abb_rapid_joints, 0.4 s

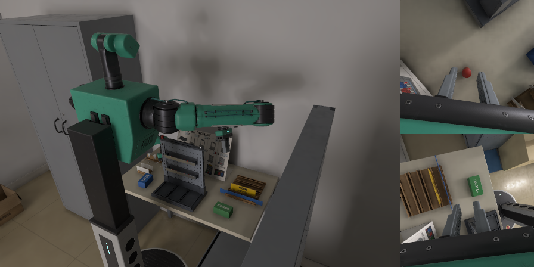R joints 85 55 -109 111 83 -93 -28, 458 -345 351, -27 -30 -92, -96 11 25, 22. L joints 31 21 -60 65 56 -72 -103, 513 141 34, -19 -18 -97, -70 71 0, 36. Torso joints 923. Base. Camera -706 -856 1149, 76 44 -48, 49 -87 -4
T_ROB_R: MoveAbsJ [85.2,55.1,-109.1,111.1,83.0,-93.0,-28.1], vmax, fine, tool0;
T_ROB_R: g_MoveTo 22.1;
T_ROB_L: MoveAbsJ [30.7,21.5,-60.1,65.0,55.7,-71.7,-102.8], vmax, fine, tool0;
T_ROB_L: g_MoveTo 35.6;
Set_torso [923.0];
Set_base [0.0,0.0,0.0];

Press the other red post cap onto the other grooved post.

T_ROB_L: MoveAbsJ [30.4,20.2,-60.2,62.0,55.5,-69.8,-104.1], vmax, fine, tool0;
T_ROB_L: g_MoveTo 26.6;
